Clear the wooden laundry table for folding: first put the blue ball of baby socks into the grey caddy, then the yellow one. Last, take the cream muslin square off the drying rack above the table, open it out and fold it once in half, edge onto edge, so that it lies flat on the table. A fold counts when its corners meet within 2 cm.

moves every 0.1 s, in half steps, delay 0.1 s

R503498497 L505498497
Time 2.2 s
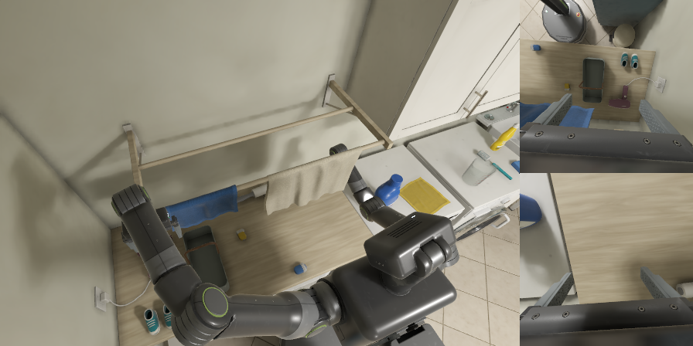C552 R593793467500600500407500463110e626763406 L429690337500600500407500463110e475648280

L505500497
L503506495
L502514493500498498500
L500526492499498494500
L500540490498496490500
R502500500 L499552488500496490500
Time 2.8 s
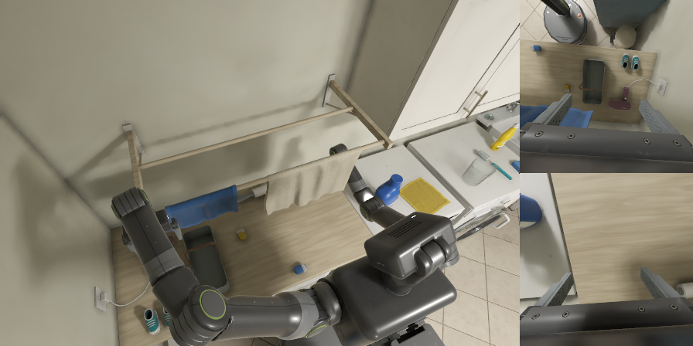C552 R593793467500600500407500463110e626763406 L429693336502600500407502463110e473650279

L500562485499496488500
L504570483499494486500
L508580482496492484500
L514590480496492483500
L519598477497492480500
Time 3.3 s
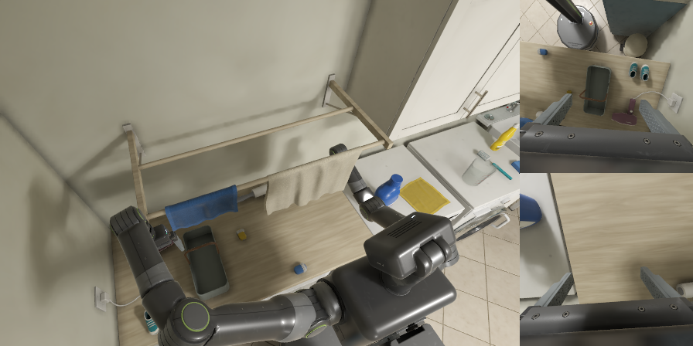C552 R592793467500600500407500463110e626763406 L428710333514599498410512458110e465661275

L527606475497492478500
L534610473496492476500
L545604472500496475500
L555588472503502472500
L557578473503504472500
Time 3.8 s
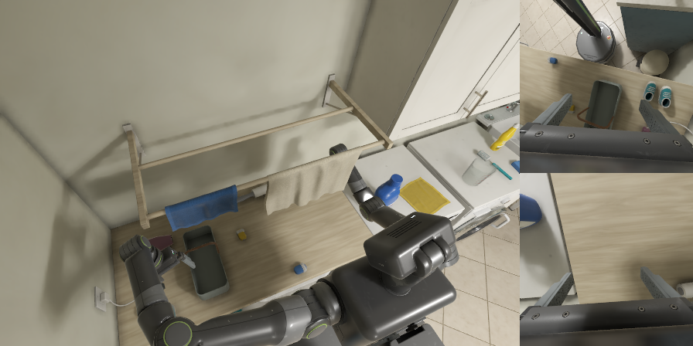C552 R593793467500600500407500463110e626763406 L435742328537593497418531451110e456682269

L559576473501502473500
L563578478501504473500
L566578483502506475500
L572578492502506475500
L578576499502506475500
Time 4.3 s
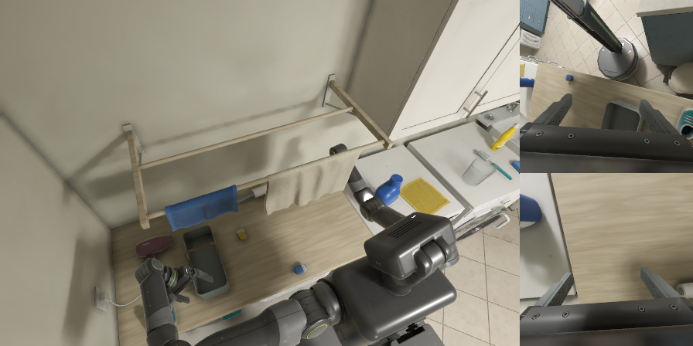C552 R593793467500600500407500463110e626763406 L450766323560580497428553455110e453707262

L582572506502508475500
L582582506492500484500
L578598507479488497500
L577602510472480505500
L580596515473476507500
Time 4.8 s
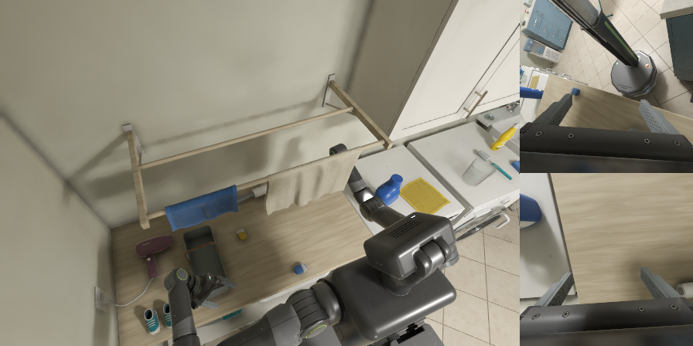C552 R593793467500600500407500463110e626763406 L472790324573568492438561451110e460743261

L583588520473474509500
L587580528475474508500
L589570533477472508500
L590558539480470509500
L589548542480468509500
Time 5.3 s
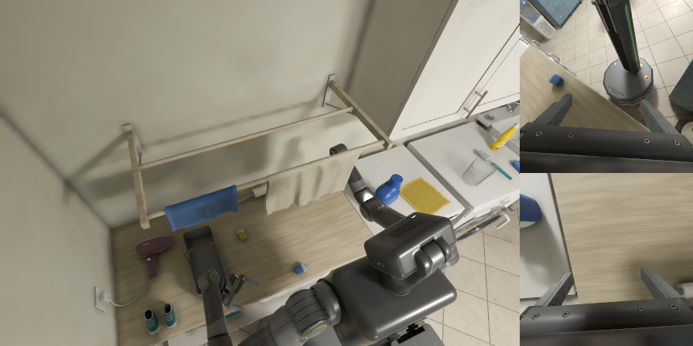C552 R593793467500600500407500463110e626763406 L495814331570571493451541423110e479772265

L587540544481468507500
L584530547483466506500
L580520548485466506500
L576514547484466504500
L571508544486466503500
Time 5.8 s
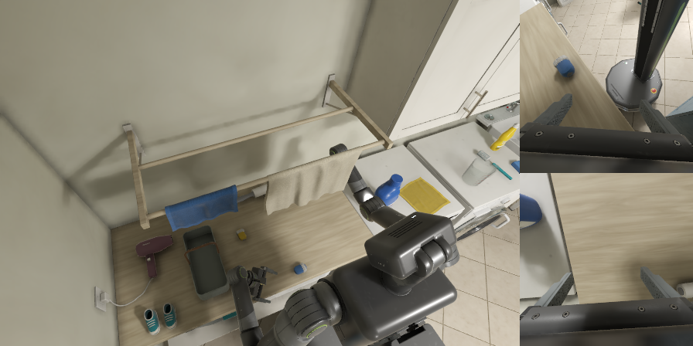C552 R593793467500600500407500463110e626763406 L518825344567575501476523406110e504790273

L565500544488468503500
L558496541488468501500
L553492538489468499500
L548490535489472499500
L541488531491474498500
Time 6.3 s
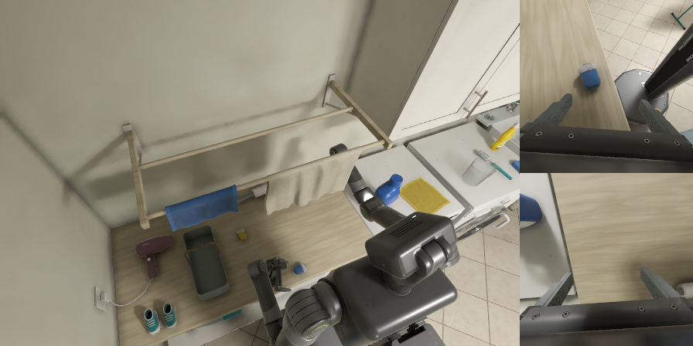C552 R593793467500600500407500463110e626763406 L536825356563576513507511401110e527797282

L534488527491476498500
L528488522493478498500
L525488518496482499500
L520490514496486499500
L515492511496488499500
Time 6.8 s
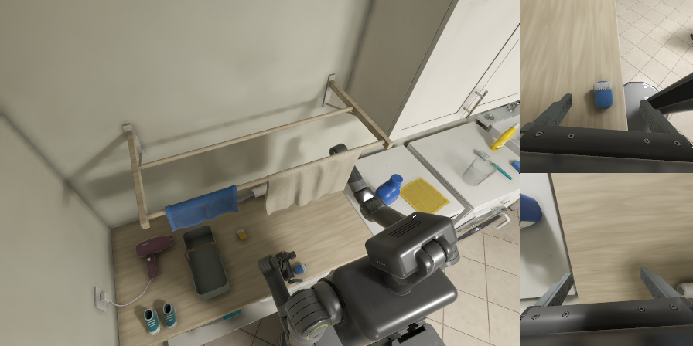C552 R593793467500600500407500463110e626763406 L545822364561577521529503404110e541798287

L510494508498492499500
hold
hold
L500498498500500500500
hold
L501502498500500500475
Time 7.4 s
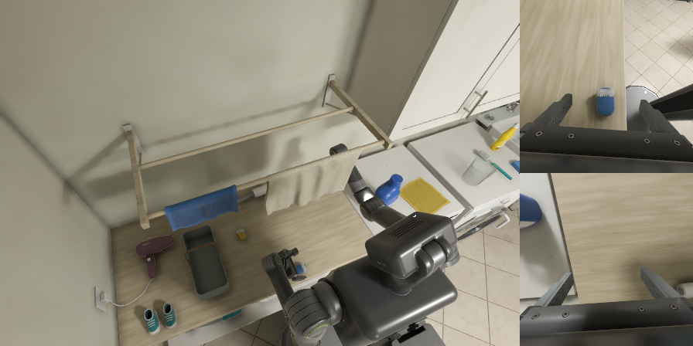C552 R593793467500600500407500463110e626763406 L547821366560577522535500406110e545798289

L506516500
L513528501500498500460
L515536500500498500460
L515542500500498500460
L513542503500500500467
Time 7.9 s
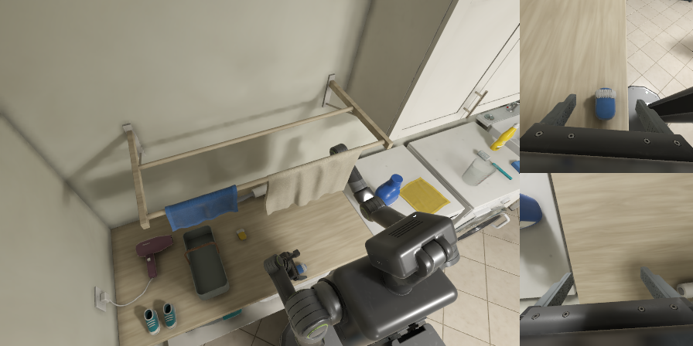C552 R593793467500600500407500463110e626763406 L549827367560577523536500407098e548797289

L509540502
L504532501
L504522499
L503510497
hold
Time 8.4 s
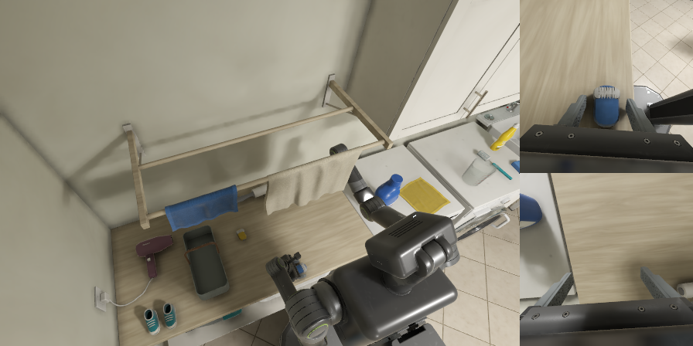C552 R593793467500600500407500463110e626763406 L552837368560577523536500407065e550797289

hold
L500498498500498500460
L500498498500498500460
L500500498500500500473
hold
